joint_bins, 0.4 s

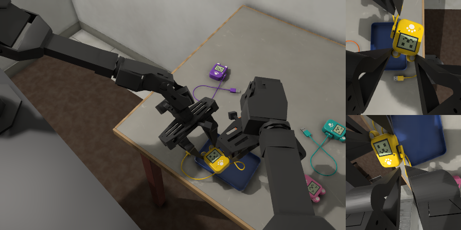R joints 41 44 57 6 90 136, 431 -123 119, -21 -4 -98, 97 -11 -21, 8. L joints 51 44 69 27 39 118, 410 -54 94, 9 -57 -82, -99 7 -15, 42. Camera 145 -232 703, 38 42 -83, 71 -70 -3

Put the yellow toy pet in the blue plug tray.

121 112 125 127 140 119 137 128 128 125 122 127 151 122
